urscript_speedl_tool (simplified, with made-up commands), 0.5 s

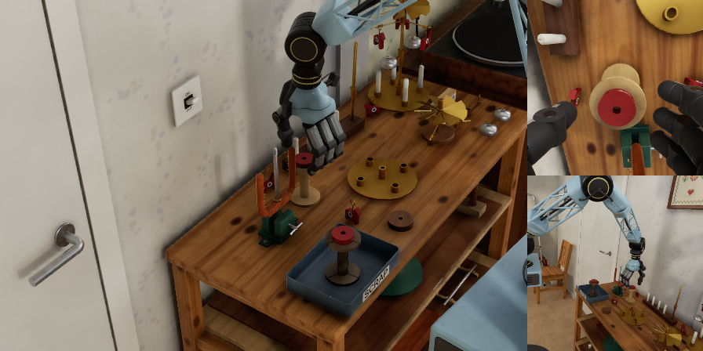R 41 1089 1563, -4 100 6, 70 7 -71, 80, tips 0 -52 176, 30 51 178, 0 51 178, -30 51 178. Camera 1223, -3 59 80, 100 4 0

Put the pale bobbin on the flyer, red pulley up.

speedl(in_tool([0.000, 0.002, 0.050, -0.10, -0.02, 0.00]), a=5)
rq_move(118)
set_thumb([0.000, 0.000, 0.000])
set_index([0.000, -0.001, 0.002])
set_middle([0.000, 0.000, 0.000])
set_ring([0.000, 0.000, 0.000])
